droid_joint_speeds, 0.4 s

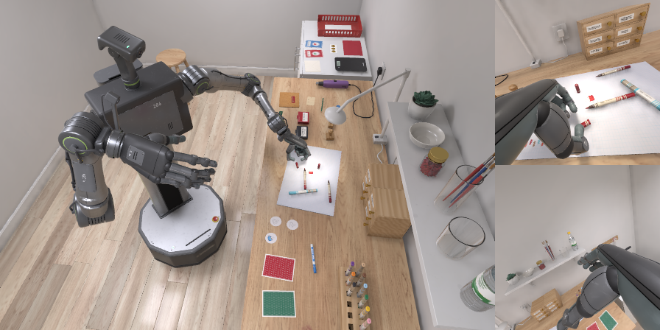R joints 90 29 82 62 -96 68, 706 -61 1537, 2 83 -56, 100 3 9, 114, tips 18 -13 147, 25 124 148, 5 125 149, -15 125 145, -33 123 122. L joints -17 56 117 21 -61 86, 459 589 788, 27 -20 -94, -60 -80 0, 15, tips 20 -32 128, 20 -78 130, 8 -52 88, -12 -48 78, -25 -47 71. Torso joints 726. Camera 1207 -250 2102, -53 36 -77, 61 79 -5

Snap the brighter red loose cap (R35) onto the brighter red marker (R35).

[0.00, 0.00, 0.00, 0.00, 0.00, 0.00, 0.00, 0.000, 0.000, 0.000, 0.000, 0.000, 0.000, 0.000, 0.000, 0.000, 0.000, 0.000, 0.000, 0.000, 0.000, 0.000, 0.00, 0.00, 0.00, 0.00, 0.00, 0.00, 0.88, 0.000, -0.010, -0.001, 0.000, 0.000, 0.000, -0.001, -0.001, -0.001, 0.000, -0.002, -0.001, 0.001, -0.001, 0.000, 0.000]
